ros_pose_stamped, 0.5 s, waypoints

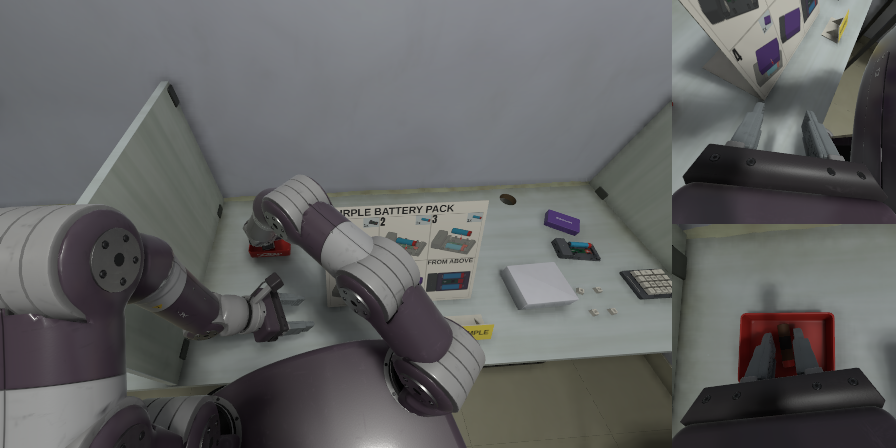R 572 53 43, 55 -1 -84, -3 -100 0, 28. L 250 -3 154, 9 -70 -71, -99 -14 1, 54. Base. Camera 15 -19 773, 59 -16 -79, -26 -96 0
right_pose: {position: {x: 0.5718, y: 0.0531, z: 0.0430}, orientation: {x: 0.959, y: -0.014, z: 0.284, w: 0.003}}
right_gripper: {position: 0.0278}
left_pose: {position: {x: 0.2496, y: -0.0031, z: 0.1539}, orientation: {x: 0.699, y: -0.605, z: 0.285, w: 0.253}}
left_gripper: {position: 0.0540}
base: {forward: 0.0000, left: 0.0000, turn_left: 0.000}

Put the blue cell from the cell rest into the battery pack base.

right_pose: {position: {x: 0.5507, y: 0.0298, z: 0.1490}, orientation: {x: 0.958, y: -0.014, z: 0.285, w: 0.003}}
right_gripper: {position: 0.0416}
left_pose: {position: {x: 0.2488, y: -0.0037, z: 0.1540}, orientation: {x: 0.697, y: -0.607, z: 0.286, w: 0.253}}
base: {forward: 0.0001, left: 0.0001, turn_left: 0.000}
